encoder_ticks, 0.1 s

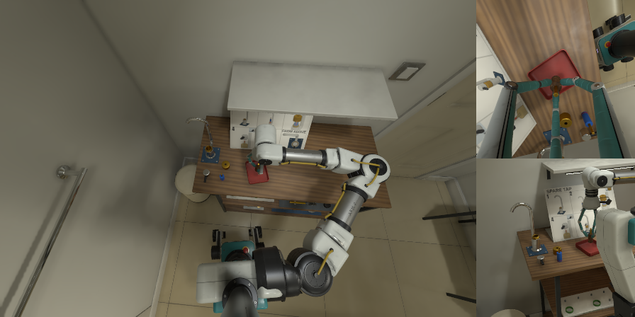R joints 103 48 -87 130 96 -93 -39, 489 -131 86, 0 0 -100, -53 85 0, 20, tips 0 -16 199, 14 9 199, -14 9 199. Torso joints 246. Camera 156 -11 946, 41 -2 -91, -7 -100 0
3214,2591,1056,3526,3145,988,1601,20,0,-16,199,14,9,199,-14,9,199,246

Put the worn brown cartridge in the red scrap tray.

3194,2596,1043,3530,3117,1001,1599,5,0,-6,196,0,3,194,1,1,193,246
